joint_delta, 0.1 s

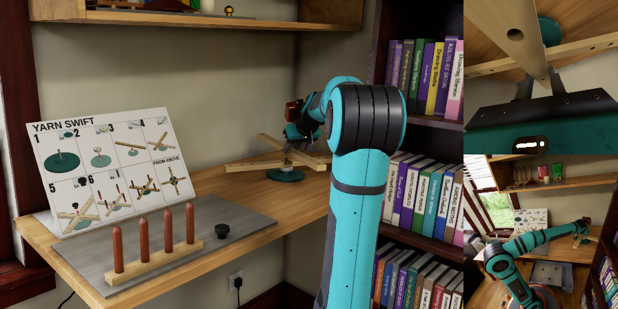R joints 48 -7 109 25 41 -37, 548 -441 113, 62 -26 -74, 40 92 1, 31. Camera -299 657 481, 69 -67 -28, -69 -72 2

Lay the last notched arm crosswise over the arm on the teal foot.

R498506513500474504469
